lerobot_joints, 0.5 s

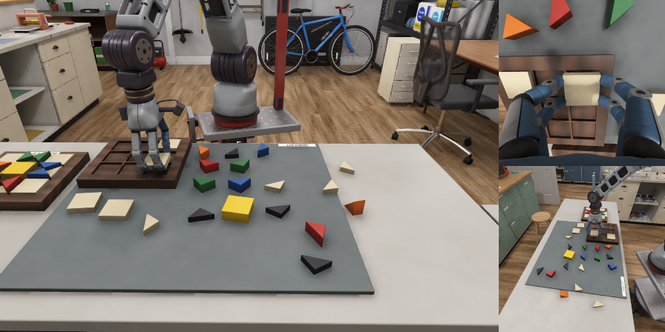R joints 38 23 114 2 47 -24, 679 -281 64, -4 7 -100, 96 -27 -6, 51, tips 18 -33 147, 18 34 147, -18 33 147, -18 -34 147. Torso joints 345. Camera 1404 -242 443, -83 22 -50, 26 97 0
{"j1.pos": 37.7, "j2.pos": 22.5, "j3.pos": 114.2, "j4.pos": 2.3, "j5.pos": 47.4, "j6.pos": -23.7, "grip.pos": 41, "thumb_x.pos": 18.4, "thumb_y.pos": -33.2, "thumb_z.pos": 146.7, "index_x.pos": 18.4, "index_y.pos": 33.9, "index_z.pos": 146.8, "middle_x.pos": -18.4, "middle_y.pos": 33.4, "middle_z.pos": 146.6, "ring_x.pos": -18.4, "ring_y.pos": -33.8, "ring_z.pos": 146.6, "t1.pos": 344.5}

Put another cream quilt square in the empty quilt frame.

{"j1.pos": 37.7, "j2.pos": 23.5, "j3.pos": 114.6, "j4.pos": 2.7, "j5.pos": 46.5, "j6.pos": -24.1, "grip.pos": 29, "thumb_x.pos": 18.4, "thumb_y.pos": -23.6, "thumb_z.pos": 144.8, "index_x.pos": 18.4, "index_y.pos": 20.0, "index_z.pos": 144.1, "middle_x.pos": -18.4, "middle_y.pos": 19.8, "middle_z.pos": 143.7, "ring_x.pos": -18.4, "ring_y.pos": -20.3, "ring_z.pos": 144.0, "t1.pos": 344.5}
